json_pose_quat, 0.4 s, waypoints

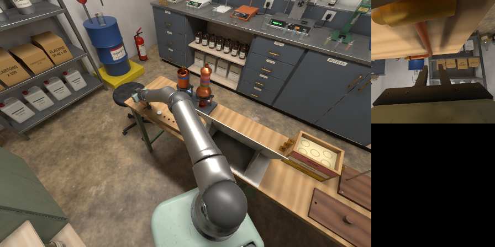R 897 153 53, 79 34 -51, -42 91 -4, 26. Base. Head -21 53. Camera 2 123 799, 56 -22 -80, -36 -93 0
{"arm": {"position": [0.897, 0.153, 0.053], "rotation": [0.488, -0.194, 0.846, 0.090], "gripper": 0.026}, "base": [0.000, 0.000, 0.000], "head": [-0.373, 0.921]}

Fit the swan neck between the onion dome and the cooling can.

{"arm": {"position": [0.901, 0.151, 0.017], "rotation": [0.490, -0.196, 0.844, 0.092]}}
